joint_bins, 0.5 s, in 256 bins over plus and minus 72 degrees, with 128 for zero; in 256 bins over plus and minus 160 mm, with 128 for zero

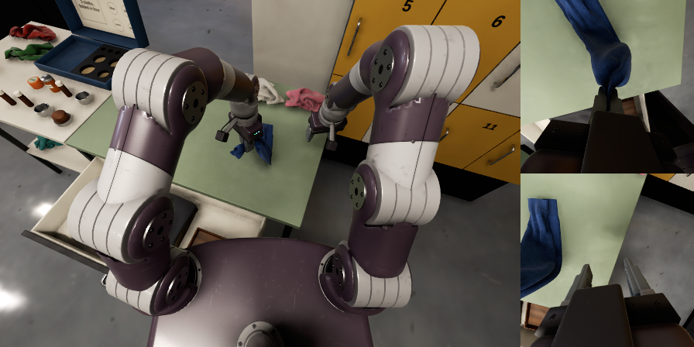R joints 1 36 -8 118 0 19 -9, 498 -195 275, 27 0 -96, 13 -99 4, 60. L joints -21 19 28 87 0 46 -29, 447 38 288, 1 0 -100, -77 -64 0, 9. Torso joints 690. Base. Head 0 60. Camera 10 -1 876, 50 0 -87, 0 -100 0

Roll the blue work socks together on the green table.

128 127 127 128 128 130 128 163 128 127 127 128 128 130 128 13 164 128 128 128 128 128
